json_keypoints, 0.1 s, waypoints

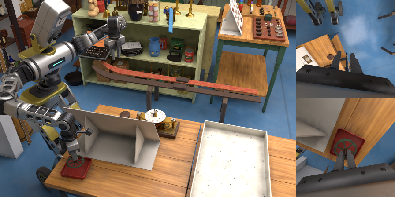R 544 -325 83, 0 0 -100, 87 -49 0, 11. L 330 250 272, 0 0 -100, 26 96 0, 28. Base. Camera 1313 -852 1049, -46 66 -59, 83 56 0
{"right": {"points": [543.7, -325.3, 203.3, 530.8, -317.9, 83.2, 557.5, -332.9, 83.3]}, "left": {"points": [329.9, 249.6, 392.4, 336.1, 272.9, 272.5, 323.5, 226.9, 272.4]}, "base": [0.0, 0.0, 0.000]}

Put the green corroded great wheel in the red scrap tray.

{"right": {"points": [543.6, -325.5, 200.8, 535.3, -320.7, 80.8, 552.7, -330.5, 80.9]}, "left": {"points": [329.3, 249.9, 392.3, 335.9, 273.0, 272.4, 323.4, 227.0, 272.3]}, "base": [0.0, 0.0, 0.001]}
